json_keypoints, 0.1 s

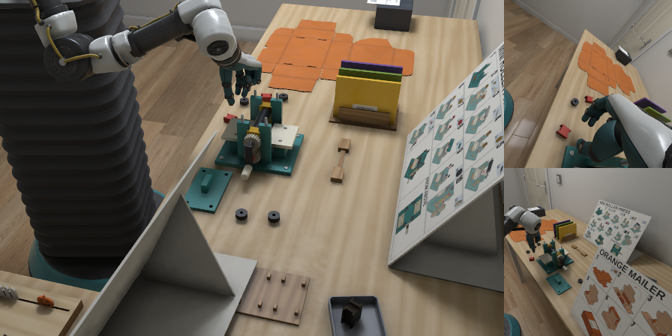R 463 -237 82, -1 0 -100, 47 88 0, 29, tips 15 25 124, 24 69 125, 7 69 125, -10 40 66, -22 39 60. Base. Camera 522 -1341 720, -2 79 -61, 100 1 -1
{"arm": {"points": [464.2, -237.5, 202.1, 451.6, -258.8, 82.1, 474.9, -215.2, 82.1], "thumb": [14.9, 24.6, 124.4], "index": [24.3, 69.3, 124.9], "middle": [6.5, 68.9, 125.1], "ring": [-9.8, 40.0, 65.8], "little": [-21.6, 38.7, 59.9]}, "base": [0.0, 0.0, 0.000]}

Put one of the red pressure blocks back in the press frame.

{"arm": {"points": [449.1, -225.9, 175.7, 436.7, -247.2, 55.7, 461.3, -204.3, 55.7], "thumb": [15.0, 24.3, 124.4], "index": [24.4, 70.2, 125.0], "middle": [6.5, 69.2, 125.1], "ring": [-9.9, 39.9, 65.7], "little": [-21.2, 39.2, 59.6]}, "base": [0.1, -0.2, 0.000]}
